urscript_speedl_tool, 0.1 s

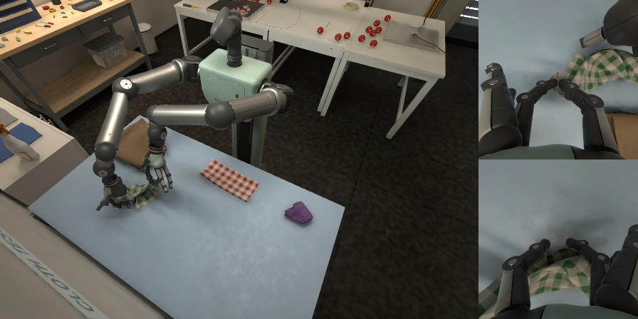R -530 966 459, 1 97 -24, -100 1 -2, 25, tips 0 -22 145, 23 102 129, 0 20 146, -23 98 133. L -387 877 536, -23 85 -48, -90 0 43, 0, tips 0 9 146, 23 -90 139, 0 -8 148, -23 -80 144. Base. Camera 1824, 0 80 60, 100 0 0

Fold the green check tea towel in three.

speedl(in_tool([0.011, -0.007, -0.002, 0.00, 0.00, 0.00]), a=5) # right
rq_move(204) # right
set_thumb([0.000, 0.000, 0.000]) # right
set_index([0.000, 0.000, 0.000]) # right
set_middle([0.000, 0.000, 0.000]) # right
set_ring([0.000, 0.000, 0.000]) # right
speedl(in_tool([-0.002, -0.014, -0.001, 0.00, 0.00, 0.00]), a=5) # left
rq_move(255) # left
set_thumb([0.000, 0.000, 0.000]) # left
set_index([0.000, 0.000, 0.000]) # left
set_middle([0.000, 0.000, 0.000]) # left
set_ring([0.000, 0.000, 0.000]) # left
set_base([0.000, 0.000, 0.00])
